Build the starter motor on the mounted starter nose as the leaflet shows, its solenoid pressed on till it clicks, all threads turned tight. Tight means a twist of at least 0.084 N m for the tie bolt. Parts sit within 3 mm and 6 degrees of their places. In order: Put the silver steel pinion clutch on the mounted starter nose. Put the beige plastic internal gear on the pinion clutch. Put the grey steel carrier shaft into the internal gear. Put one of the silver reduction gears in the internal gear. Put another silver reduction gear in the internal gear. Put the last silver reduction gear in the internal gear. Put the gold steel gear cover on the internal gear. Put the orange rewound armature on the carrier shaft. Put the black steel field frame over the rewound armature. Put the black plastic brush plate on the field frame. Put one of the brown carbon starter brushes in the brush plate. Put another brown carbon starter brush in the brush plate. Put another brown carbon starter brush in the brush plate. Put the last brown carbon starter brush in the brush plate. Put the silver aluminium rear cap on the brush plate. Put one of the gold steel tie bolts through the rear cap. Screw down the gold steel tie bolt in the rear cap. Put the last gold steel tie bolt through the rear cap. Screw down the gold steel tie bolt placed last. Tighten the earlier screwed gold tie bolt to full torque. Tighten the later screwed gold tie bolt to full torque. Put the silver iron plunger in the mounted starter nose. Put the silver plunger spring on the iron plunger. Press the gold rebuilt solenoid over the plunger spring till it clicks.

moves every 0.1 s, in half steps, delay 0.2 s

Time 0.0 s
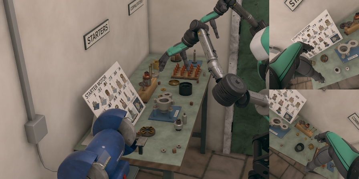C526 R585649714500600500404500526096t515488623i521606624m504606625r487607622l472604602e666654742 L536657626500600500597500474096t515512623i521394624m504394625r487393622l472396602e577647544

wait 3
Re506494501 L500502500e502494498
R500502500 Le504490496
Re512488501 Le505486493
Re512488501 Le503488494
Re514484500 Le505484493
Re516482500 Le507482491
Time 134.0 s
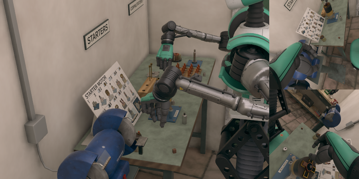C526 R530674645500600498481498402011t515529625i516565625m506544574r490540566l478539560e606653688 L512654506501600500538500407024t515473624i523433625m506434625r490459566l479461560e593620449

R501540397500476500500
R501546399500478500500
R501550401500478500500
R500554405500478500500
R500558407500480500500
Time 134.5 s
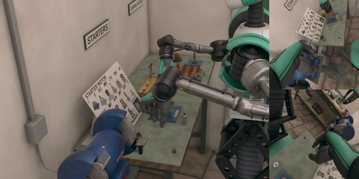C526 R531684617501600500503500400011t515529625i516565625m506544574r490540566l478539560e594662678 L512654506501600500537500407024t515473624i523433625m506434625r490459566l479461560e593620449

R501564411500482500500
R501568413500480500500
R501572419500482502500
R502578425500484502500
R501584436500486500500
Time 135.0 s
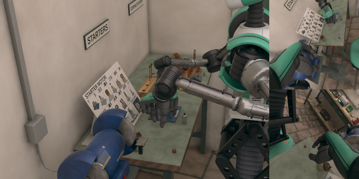C526 R531701593502600501522500402011t515529625i516565625m506544574r490540566l478539560e586669663 L512654506501600500537500407024t515473624i523433625m506434625r490459566l479461560e593620449

R500588448500488500500
R500582466500492502500
R500564484
R502538496
R502516502
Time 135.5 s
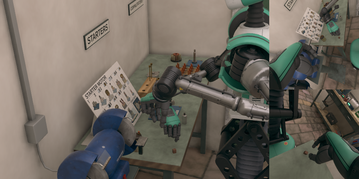C526 R531723580501600502532501405011t515529625i516565625m506544574r490540566l478539560e584674652 L512654506501600500537500407024t515473624i523433625m506434625r490459566l479461560e593620449

hold
hold
hold
R498518498500504500500
R496536498500506500500
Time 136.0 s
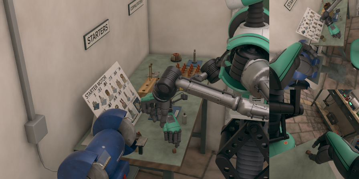C526 R531727580501600501532501405011t515529625i516565625m506544574r490540566l478539560e584674652 L512654506501600500538500407024t515473624i523433625m506434625r490459566l479461560e593620449

R498538500
R500526500
R502514500
R500504500
hold
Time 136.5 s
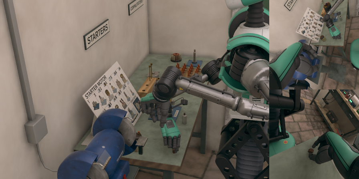C526 R531734579501600501529501404011t515529625i516565625m506544574r490540566l478539560e585676651 L512654506501600500538500407024t515473624i523433625m506434625r490459566l479461560e593620449

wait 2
R500498500500502500500t500504500i500497500
Rt500507500i500495500
R502500500500502500500i500495500
Rt500506500i500495500
R500500500t500506500i500495500
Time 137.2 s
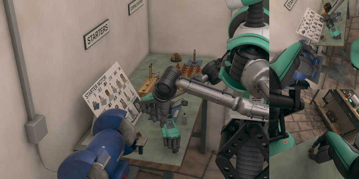C526 R531734579501600501528501404005t515533625i516562626m506544574r490540566l478539560e585676651 L512654506501600500538500407024t515473624i523433625m506434625r490459566l479461560e593620449

Rt500502499i500498499
R500496500t501506498i501494498m500500499r500500499l501501499
R500478500t501509496i502491496m500500497r500500497l501501497
R500452500
R498424504t501510497i501491497m500500497r500500497l501500497
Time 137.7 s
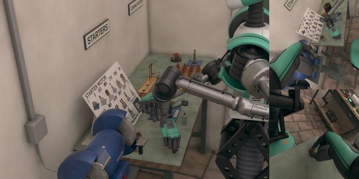C526 R531734579501600501528501404001t515536625i516559625m506544574r490540566l479539559e585676651 L512654506501600500538500407024t515473624i523433625m506434625r490459566l479461560e593620449

R499408512500502500500i501492498m500500497r500500497l501500498
R497406530500506500500m500500497l501500498
R493412551500510498500t501509497m500500497r500500497l500500498
R491420567500514498500
R490428575500516498500i501491497m500500497r500501497l500500498
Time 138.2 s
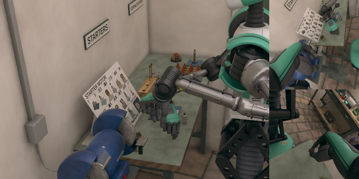C526 R530713584500600501525501403000t515537624i516559626m506544569r490540561l479540555e585671659 L512654506501600500537500407024t515473624i523433625m506434625r490459566l479461560e593620449

R489438584500516500500
R489442588500516500500m500500497r500501497l500501498
R490446590500518500500
R488450592500518498500m500501497r500501498
R488454594500518498500l500501499
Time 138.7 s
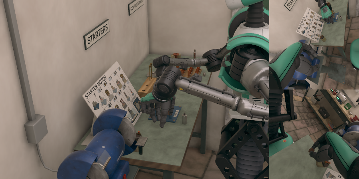C526 R527695605500600501510501401000t515536624i516559625m507544565r490541558l478540552e590665672 L512654506501600500537500407024t515473624i523433625m506434625r490459566l479461560e593620449

R486458596500518500500
R488460598500518500500r499502499l500501499
R488462598500520500500
R486464598500520500500
R486466598502520500500
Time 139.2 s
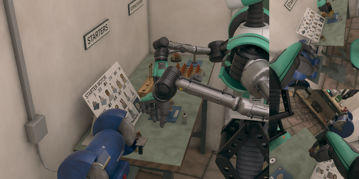C526 R524683630501600500493500400000t515536624i516559625m507545563r490543556l478542551e597658683 L512654506501600500538500407024t515473624i523433625m506434625r490459566l479461560e593620449

R487470600502520500500
R489474600500518500500
R489482588500516500500
R492494571500514500500
R495510545502510498500
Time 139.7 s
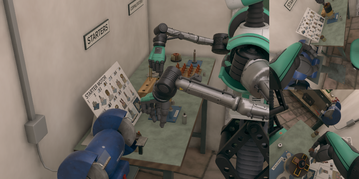C526 R521675656500600499475499403000t515536624i516559625m507545563r489543556l478542551e602651689 L512654506501600500538500407024t515473624i523433625m506434625r490459566l479461560e593620449

R498520518
R498516504
hold
hold
hold
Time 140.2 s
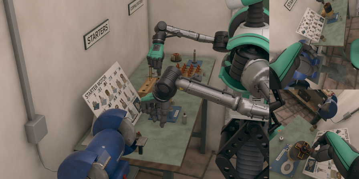C526 R520677665501600500470500405000t515536624i516559625m507545563r489543556l478542551e603650689 L512654506501600500538500407024t515473624i523433625m506434625r490459566l479461560e593620449

R502516498498502502500
R502530498496502504500
R500530500
R500522502
R500512500
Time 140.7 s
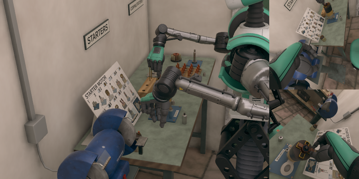C526 R520682664499600498469498405000t515536624i516559625m507545563r489543556l478542551e605652689 L512654506501600500537500407024t515473624i523433625m506434625r490459566l479461560e593620449

hold
hold
Rt501507498i501493498
Rt500502499i500498499
Rt500499500i500501500
Rt500499500i500501500
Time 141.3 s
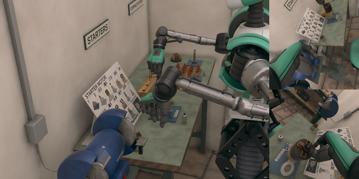C526 R520683664499600498469498405001t515536624i516559625m507545563r489543556l478542551e605652689 L512654506501600500537500407024t515473624i523433625m506434625r490459566l479461560e593620449

Rt500498500i500502500
Rt500498500i499503500
Rt500497500
Rm500500502r500499502l500499501
Rm500497504r501496504l501497503
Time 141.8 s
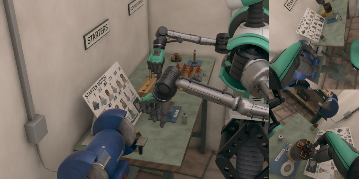C526 R520683664499600499469498405005t515533624i515562625m507545563r489543556l478542551e605653689 L512654506501600500538500407024t515473624i523433625m506434625r490459566l479461560e593620449

Rm500500505r500499505l500499504
Rm500498506r500499503l501499503
Rm500502505r500501505l500501504
Ri500499500m500500506l501499504
R500496500t500497500i500502500l501499504
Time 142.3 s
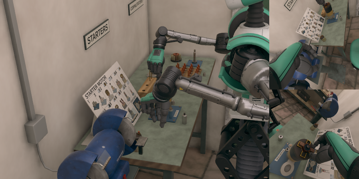C526 R520683664499600498469498405007t515532624i515563626m507543569r490541561l478540555e605653689 L512654506501600500538500407024t515473624i523433625m506434625r490459566l479461560e593620449

R500476502498502500500r500500502
R504456504500504500500m499500501
R513456511500514500500r500499501
R524468520500524500500r500499501
R533486525500532500500
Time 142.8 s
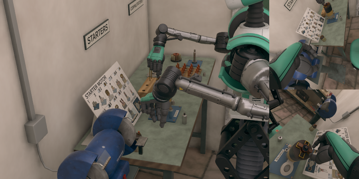C526 R520678665499600498467498406011t515529624i515565626m506544574r490541565l479539559e606650690 L512654506501600500538500407024t515473624i523433625m506434625r490459566l479461560e593620449

R537498528500536498500
R537510530500538498500
R538516532500538500500
R537520530500538500500
R537520530500538498500
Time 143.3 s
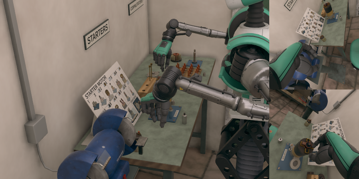C526 R529676672499600499439499421011t515529624i515565626m506544574r490540566l479539559e625643694 L512654506501600500537500407024t515473624i523433625m506434625r490459566l479461560e593620449

R537524528500538498500
R537528528500538500500
R537532530500538500500
R538532532500538498500
R539534530502538498500
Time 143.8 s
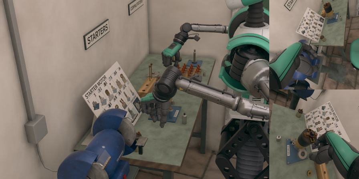C526 R539682680499600499416498446011t515529624i515565626m506544574r490540566l479539559e643642691 L512654506501600500538500407024t515473624i523433625m506434625r490459566l479461560e593620449

R539536530502538498500
R537538530500538498500
R537540530500538498500
R537542530502538498500
R535546528502538498500
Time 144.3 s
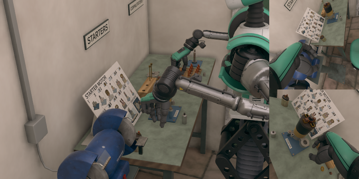C526 R549692688499600499402499479011t515529624i515565626m506544574r490540566l479539559e655651679 L512654506501600500538500407024t515473624i523433625m506434625r490459566l479461560e593620449

R535550528500538498500
R537554530500538500500
R537560530500538500500
R537566528500538498500
R533576527500536498500
